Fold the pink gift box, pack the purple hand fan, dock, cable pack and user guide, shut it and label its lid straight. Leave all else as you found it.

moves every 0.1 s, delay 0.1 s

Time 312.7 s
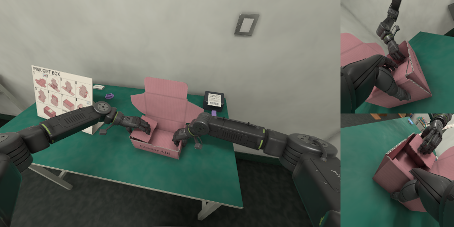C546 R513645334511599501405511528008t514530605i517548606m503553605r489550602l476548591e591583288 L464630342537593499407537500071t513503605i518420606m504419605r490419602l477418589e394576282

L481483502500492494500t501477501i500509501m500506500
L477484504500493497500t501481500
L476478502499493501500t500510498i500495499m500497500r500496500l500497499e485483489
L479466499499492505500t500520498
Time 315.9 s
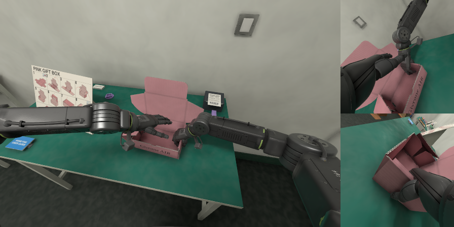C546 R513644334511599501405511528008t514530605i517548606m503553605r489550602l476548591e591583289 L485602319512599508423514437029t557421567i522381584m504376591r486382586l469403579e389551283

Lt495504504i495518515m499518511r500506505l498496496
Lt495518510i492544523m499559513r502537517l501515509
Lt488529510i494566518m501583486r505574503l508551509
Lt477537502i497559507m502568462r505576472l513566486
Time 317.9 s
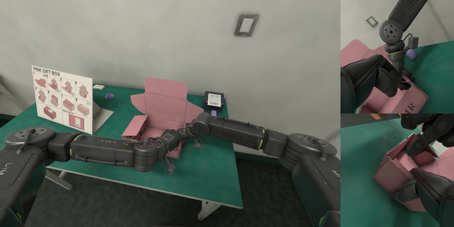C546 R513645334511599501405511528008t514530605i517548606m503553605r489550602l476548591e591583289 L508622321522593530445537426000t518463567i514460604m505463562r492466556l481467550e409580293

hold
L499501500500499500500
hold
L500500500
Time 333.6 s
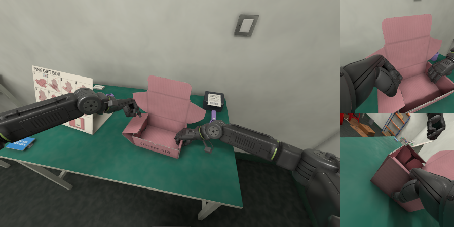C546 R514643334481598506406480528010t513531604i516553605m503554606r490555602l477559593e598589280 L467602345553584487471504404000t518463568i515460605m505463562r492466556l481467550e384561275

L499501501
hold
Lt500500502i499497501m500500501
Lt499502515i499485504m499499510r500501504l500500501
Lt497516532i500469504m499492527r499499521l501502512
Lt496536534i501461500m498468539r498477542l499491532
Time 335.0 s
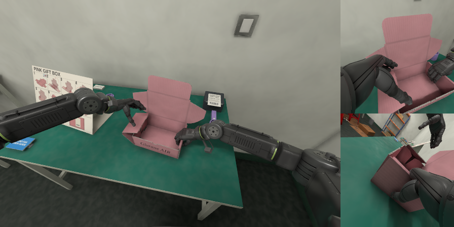C546 R514643334481598506406480528010t513531604i516553605m503554606r490555602l477559593e599589280 L467602345553584487471504404081t513510603i518415605m503411605r490411602l476413587e384561275

R499516499 L466509518498496485500t500484501i500509499m500513500r500511500l500511504
L459511522498496483500t500487500i500506499m500512500r500511500l500510502
L457511524498495482500t500496500i500506499m500512500r500511500l500504501
L459512525498495482500t500495500m500505500r500504500l500504500
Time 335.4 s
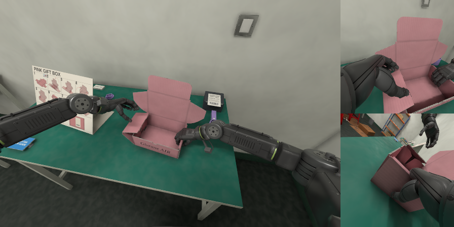C546 R514643335481598507406480528010t513531604i516553605m503554606r490555602l477559593e599589280 L456604351567573488476506403055t513492604i518425605m503425605r490425602l477428592e382567271

L462512526498495482500m500505500r500505500
R499516498 L465513529499496483500t499500500i500501500m500501500r500502500
L472513534499497486500t500495500i500502500m500502500
L482514539499497489500t500499500i500502500
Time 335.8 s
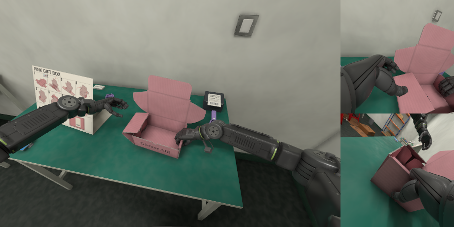C546 R514643335481598507406480528010t513531604i516553605m503554606r490555602l477559593e599589280 L443608360582557490482508402047t513490605i518429605m503431605r490431602l477430592e386576273

L495513541499498493500t500496500i500502500m500501500
L508513541t500501500i500502500
L522512533
L534512518
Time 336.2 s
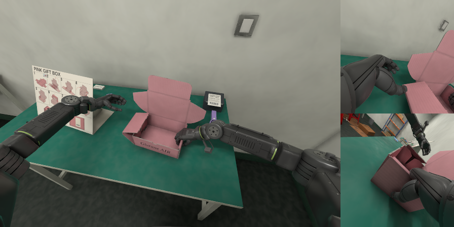C546 R514643334481598506406480528010t513531604i516553605m503554606r490555602l477559593e599589280 L441612374587549491484509402043t513488605i518432605m503432605r490432602l477430592e399581284

L539510504
L538508493
L533505489
L527503488
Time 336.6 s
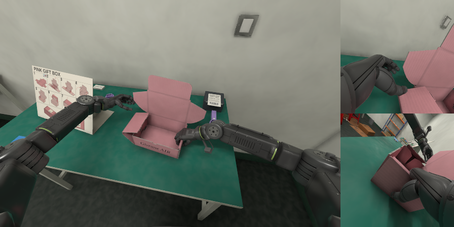C546 R514643334481598507406480528010t513531604i516553605m503554606r490555602l477559593e599589280 L454615375586550491485509402044t513489605i518432605m503432605r490432602l477430592e400584284

L519502491
hold
L504501499
hold
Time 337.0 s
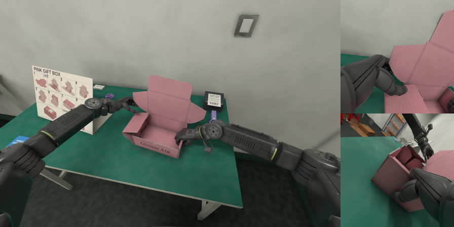C546 R514643334480598507406479528009t513532604i516553605m503554606r490555602l477559593e599589280 L460615372586550491485509402044t513489605i518432605m503432605r490432602l477430592e399584283

hold
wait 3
L501502502
hold
Li500501500
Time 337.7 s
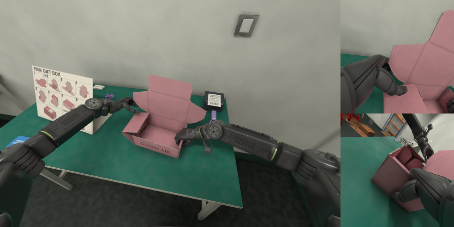C546 R514643334480598507406479528009t513532604i516553605m503554606r490555602l477559593e599589280 L461615372586550491485509402044t513489605i518432605m503432605r490432602l477430592e399585283

hold
hold
L504500498
L507498495
L506498492
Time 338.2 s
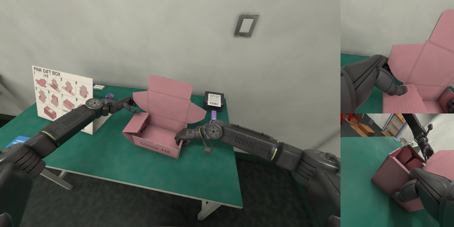C546 R514643334480598507406479528009t513532604i516553605m503554606r490555602l477559593e599589280 L462615371586550491485509402044t513489605i518433605m503432605r490432602l477430592e399584283

L502499490
R498516498498500500500 L499500489
Ri501500500l499497500 L498501490
Rl500495500 L497501491
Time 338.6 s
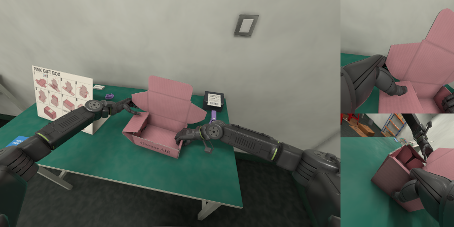C546 R514643334480598507406479528009t513532604i516553605m503554606r490555602l476559593e599589279 L462614367586550491485509402044t513489605i518432605m503432605r490432602l477430592e395584280

Rl500495500 L497501492i500501500
Rl500495500 L498501494
Le496496498
Rl499499500 Li500505500m500503500
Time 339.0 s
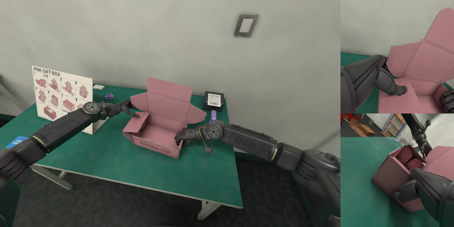C546 R514643334480598507406479528009t513532604i517553605m503554606r490555602l475553593e599589279 L462614365586550491485509402046t513489605i518429605m503430605r490432602l477430592e393584278

Rl500503500
Li500506500
Li500507499m500503499
Rt500509497i501496500m500496500r500496501l502499499 Li500507499m500504499
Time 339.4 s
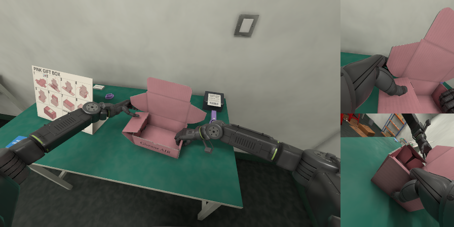C546 R514643334480598507406479528009t513532604i517553605m503554606r490555602l475556593e599589279 L462614364586550491485509402046t513489605i518430605m503431606r490432602l477430592e393583278

Rt500513496i501493498m500494499r499496501l503499499 Li500507499
Ri500493498r499496500l503498499 Li500507500
Rt500513496i500493497m500494498r500494499l503497499
Ri499493497m500493497r501494498
Rl500497500 Li501507499
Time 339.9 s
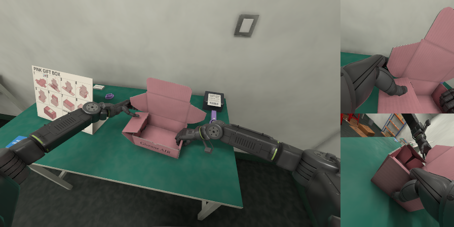C546 R514643334480598507406479528005t513531605i518549604m503549605r489549602l479553591e599589279 L462615364586550491485509402044t513489605i517432605m503433605r490432602l477430592e393583278

Ri499493497r501494498l499499500
Lm500501500
hold
Li500506500
Lm500499500
Li499506500
hold
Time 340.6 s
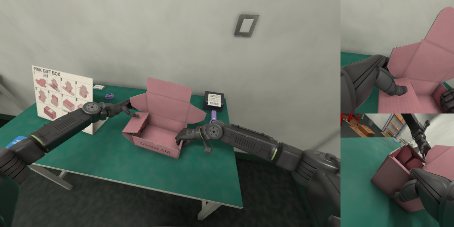C546 R514643334479598506406478528005t513531605i518548604m503548605r489548602l477552591e599589279 L462615364586550491485509402043t513489605i517433605m503433605r490432602l477430592e393583278

hold
R500513498
R500510498 Li500505499
R500507498
R500504498 L500500499
L500502497
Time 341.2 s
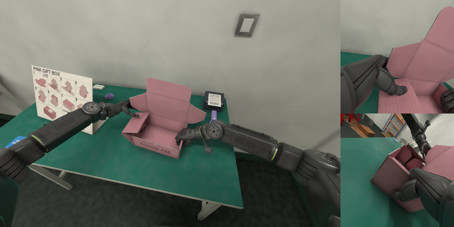C546 R514643333480598506406479528005t513531605i518548604m503548605r489548602l477552591e599589278 L462615364586550491485509402043t513489605i517434605m503433605r490432602l477430592e393583277

L500504495i501504500
L500505493
L500505493i501502500
L501504494i500503500
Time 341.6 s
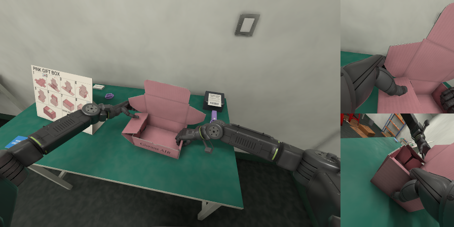C546 R514643333480598506406479528005t513531605i518548604m503548605r489548602l477552591e599588278 L461616362586550491485509401044t513489605i518432605m503432605r490432602l477430592e393583275

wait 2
L502501497i499506500
hold
Li499507500m500502500
R501507499
R501510499 Lm500503500
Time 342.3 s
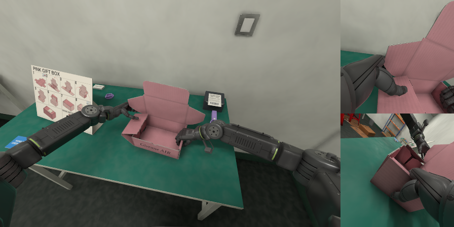C546 R514643333480598505406480528005t513530605i518548604m503548605r489548602l477552591e599588278 L461616362586550492485509401045t513489605i517431605m503431605r490432602l477430592e392583275

R501512499 Li500507500
R501514499 Li500508500
R501516499
R501517498 Lm501504500
